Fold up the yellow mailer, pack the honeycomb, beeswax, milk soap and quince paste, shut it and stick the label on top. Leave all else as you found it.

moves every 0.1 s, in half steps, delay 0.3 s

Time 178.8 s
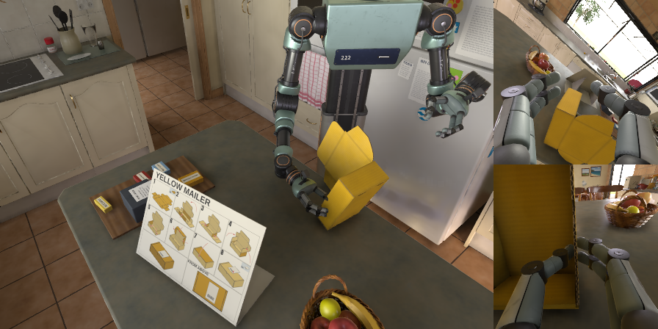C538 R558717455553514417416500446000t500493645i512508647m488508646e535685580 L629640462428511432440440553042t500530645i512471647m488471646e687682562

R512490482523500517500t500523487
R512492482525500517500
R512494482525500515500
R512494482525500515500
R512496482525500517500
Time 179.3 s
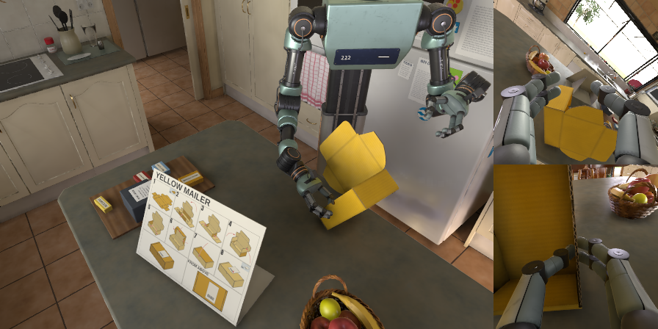C538 R561715451550538422416499446000t500494645i512507647m488508646e539685575 L629640462428511432440440553042t500530645i512471647m488471646e687682562

R512498482527500518500
R511502484525500515500
R511502484525500515500
R511502484525500517500
R511502484525500515500
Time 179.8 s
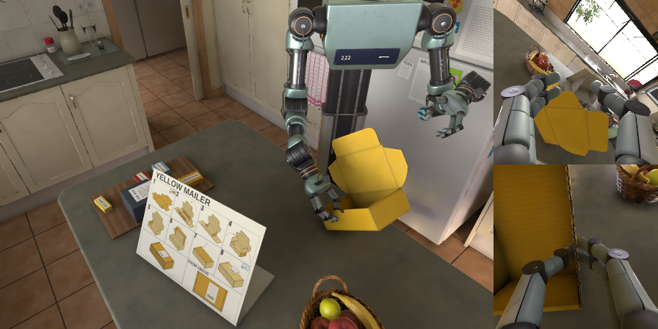C538 R564716445541564435416500446000t500494645i512507647m488508646e545683563 L629640462428511432440440553042t500530645i512471647m488471646e687682562

R511504484525500515500
R511506484525500515500
R511508484524500515500
R511508484525500517500
R511508486525500517500
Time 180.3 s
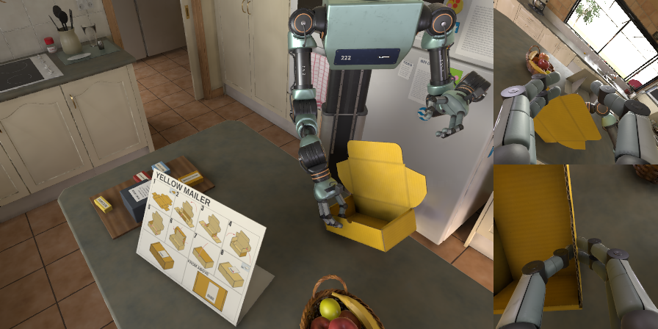C538 R567718441530583453416500446000t500493645i512507647m488508646e552677548 L629640462428511432440440553042t500530645i512471647m488471646e687682563

R511510488525500515500
R511512488525500515500
R509512487525500517500
R506506491518500512500
hold
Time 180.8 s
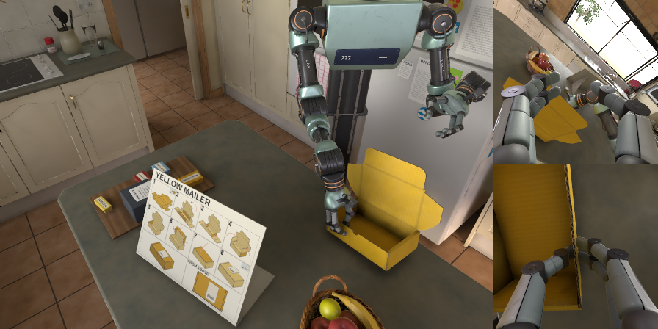C538 R570722437517595474416500446000t500493645i512507647m488508646e557665532 L629640462428511432440440553042t500530645i512471647m488471646e687682563

R499498504502500500500
R499498506500500500500
hold
B498498500
B492493500
